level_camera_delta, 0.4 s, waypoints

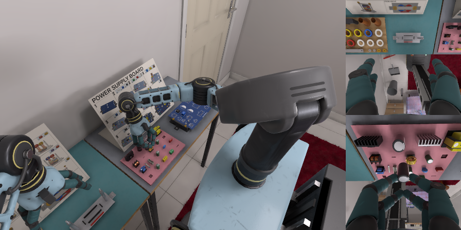R -95 710 483, 33 91 -25, 61 0 80, 19, tips 18 -17 131, 19 18 131, -19 6 128, -19 -6 128. L -270 496 163, 0 100 0, 61 0 79, 112, tips 19 66 131, 19 -66 131, -19 -66 131, -19 66 131. Base. Camera 814, 1 73 68, 100 -2 0

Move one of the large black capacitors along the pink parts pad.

R558500577499500499485t500510497i500484495m500495497r500505497 L500500501500500500500 B500500500
